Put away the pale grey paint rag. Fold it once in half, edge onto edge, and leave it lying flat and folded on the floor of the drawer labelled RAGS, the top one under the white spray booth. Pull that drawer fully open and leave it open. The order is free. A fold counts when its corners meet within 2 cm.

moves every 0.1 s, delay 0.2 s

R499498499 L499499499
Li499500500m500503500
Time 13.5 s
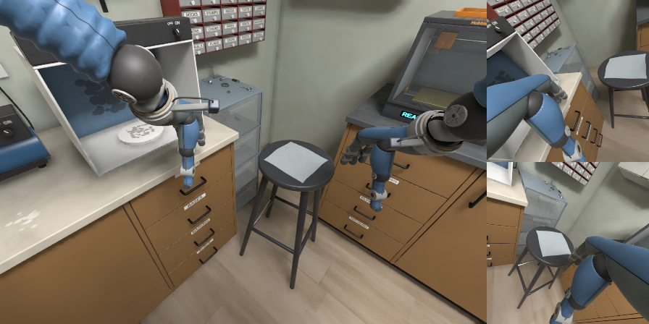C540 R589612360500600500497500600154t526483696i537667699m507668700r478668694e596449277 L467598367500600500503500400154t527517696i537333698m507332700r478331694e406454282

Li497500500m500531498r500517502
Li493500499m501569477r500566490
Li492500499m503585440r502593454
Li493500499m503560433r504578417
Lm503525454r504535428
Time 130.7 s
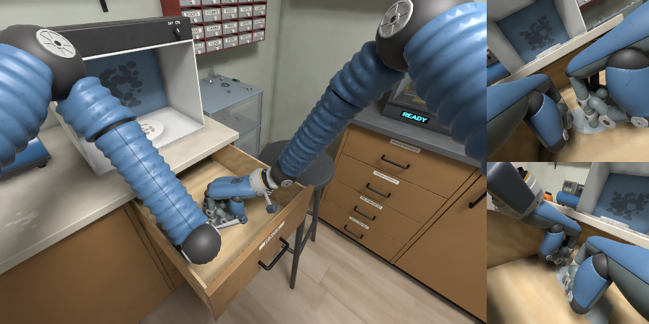C540 R477664358469594485409475532000t537570629i532576698m511570619r482564607e567514335 L456664355490596527563527428000t537430629i532423699m510430620r481436607e424526334

hold
Ri500501500
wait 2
Ri500502501
hold
Ri499502501 L499501500i500501500
L498501500
L496501501
L495500502i500501500
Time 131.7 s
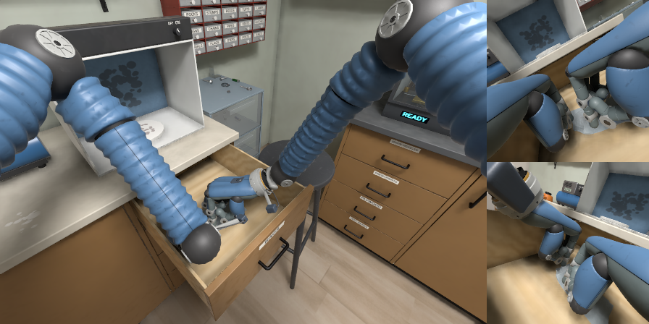C540 R477664358469594485409475532000t537570629i532577698m511570619r482564607e567514335 L456664355490596527563527428000t537430629i532423699m510430620r481436607e424526334

L494500503i500501500
L494501503i500499500
L494501504i500499500
L496500503i500499500
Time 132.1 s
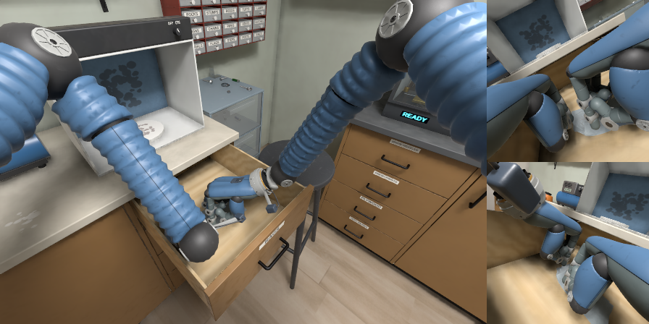C540 R477664358469594485409475532000t537570629i532577698m511570619r482564607e567514335 L455664356490596527563527428000t537430629i532424698m510430620r481436607e422525334

L497500502i499496502
hold
hold
R501502498 Li499496501
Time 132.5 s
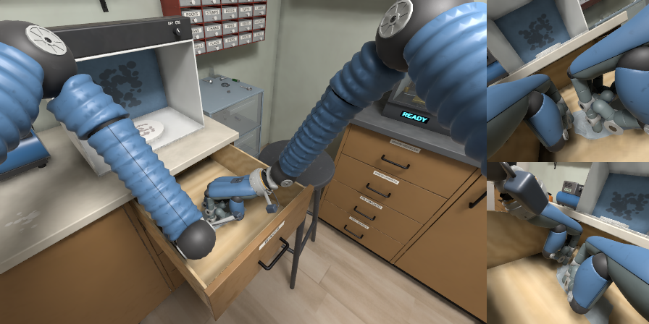C540 R477664358469594485409475532000t537570629i532577698m511570619r482564607e567514335 L454664357490596527563527427000t537429629i532427697m510430620r481436607e421525334

hold
hold
L498500500i500500501
L497500502i500499501
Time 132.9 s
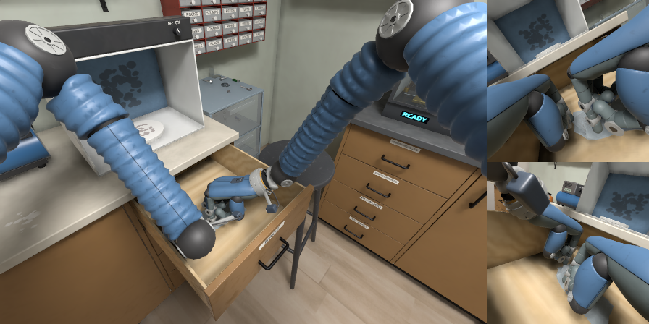C540 R477664358469594485409475532000t537570629i532577698m511570619r482564607e567514335 L453664357490596527563527427000t537429629i532425697m510430620r481436607e421525333

L496501503i500501500
Ri500501500 L496501504i499495501
Ri500500499 L496500504i499494501
Ri500499499 L496500504i499494501
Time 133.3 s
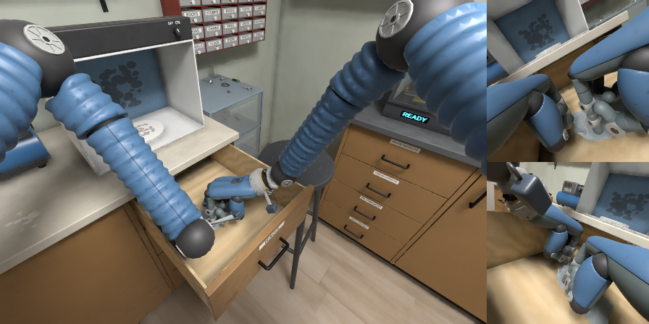C540 R477664358469594485409475532000t537570629i532577698m511570619r482564607e567514335 L453664358490596527563527427000t537430629i532426698m510430620r481436607e420524333

Ri499503501 L496501504i499494501
Ri501496499 L497501503
Ri500502501 Li499493502
Ri500498499
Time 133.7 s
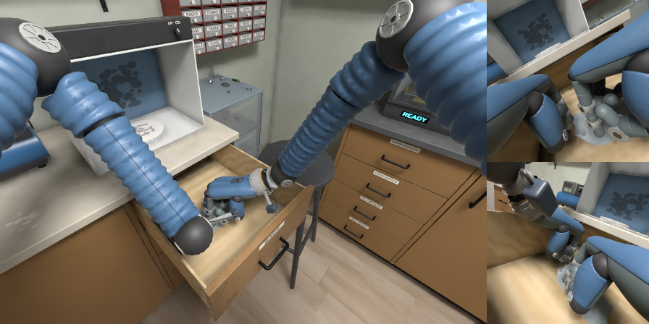C540 R477664358468594485409475532000t537570629i532578698m511570619r482564607e567514335 L452664360490596527563527427000t537431629i532424698m510430620r481436607e419524333

Ri500496498
hold
Li499495501
Ri502487495 L500501500
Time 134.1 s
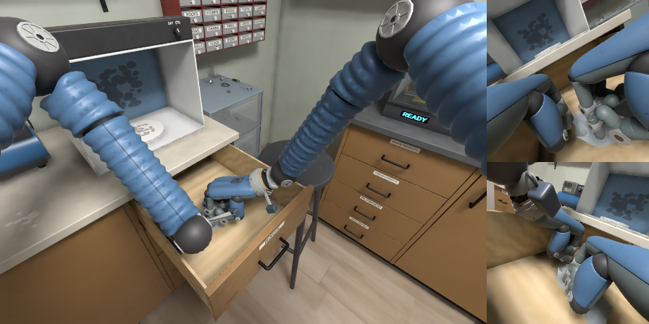C540 R477664358468594485409475532000t537570629i532578698m511570619r482564607e567514335 L451664360490596527563527427000t537430629i532423698m510430620r481436607e419524333

Ri501493498 L500501501
Ri503485494 L500501503i499494502
R502502498i502489495 L499501504
Ri502488495 L499501505
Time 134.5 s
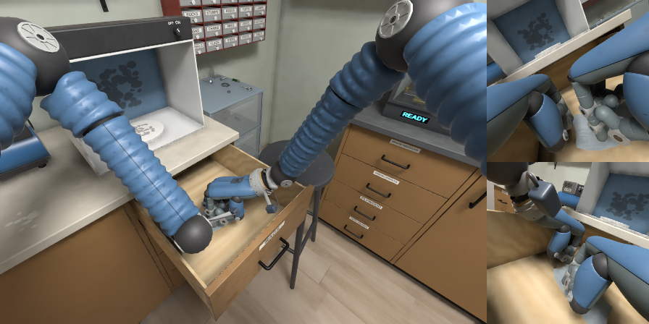C540 R477664358468594485409475532000t537570629i533572696m511570619r482564607e567514335 L451664360490596527563527428000t537430629i532423698m510430620r481436607e419524333

L498501505
L498500505i499497501
L499500504i500501500
Ri501494497 L499500503i500502499
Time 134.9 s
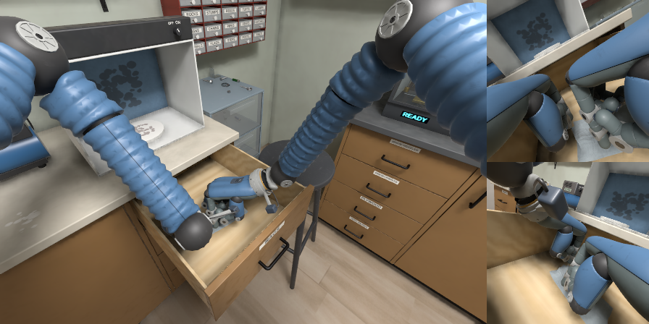C540 R477664358469594485409475532000t537569629i534566694m511570619r482564607e567514335 L451664362490596527563527428000t537430629i531419700m510430620r481436607e419523333

Ri501495497 Li500502499
Ri501496498 Li500501500
Ri500498499
hold
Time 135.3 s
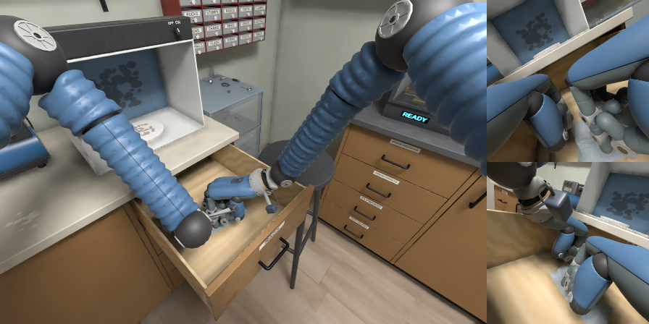C540 R477664358469594485409475532000t537569629i534564693m511570619r482564607e567514335 L450664363490596527563527428000t537430629i532422699m510430620r481436607e418523333

Ri500499499 Li500501500
Ri500499500 L501497499i500502499
L503494497
Ri500499500 L506491493
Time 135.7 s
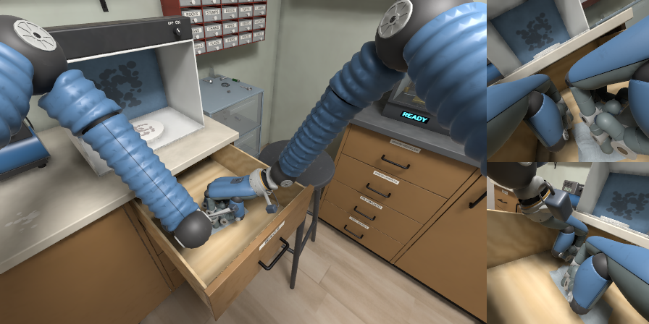C540 R477664358469594485409475532000t537570629i534565693m511570619r482564607e567514335 L450664363490596527563527428000t537430629i531422699m510430620r481436607e418523333

Ri500500499 L510490488i500499500
Ri500500499 L512493485
Ri500501500 L512496484
L510498485
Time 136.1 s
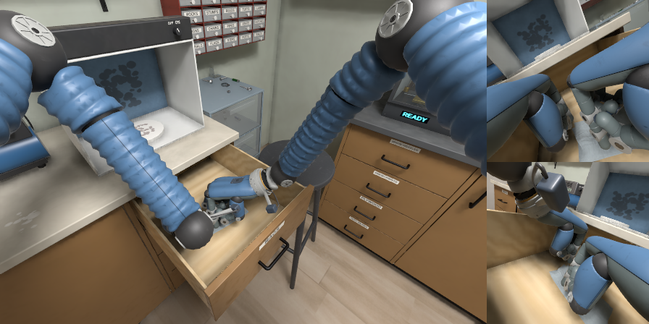C540 R477664358469594485409475532000t537570629i534566694m511570619r482564607e567514335 L453662361490596527563527428000t537431629i532424698m510430620r481436607e419522332

Ri500500501 L508499488
Ri500499500 L505499492
hold
hold
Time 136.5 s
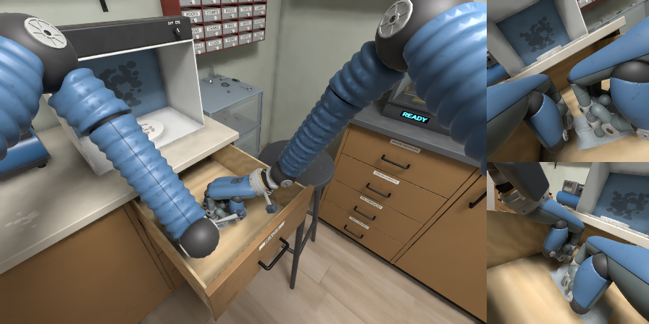C540 R477664358469594485409475532000t537570629i534566694m511570619r482564607e567514335 L456661356490596527563527428000t537431629i532424698m510430620r481436607e423522333

L501499499
hold
Ri500501500
L500500499
L499501499
L499502499
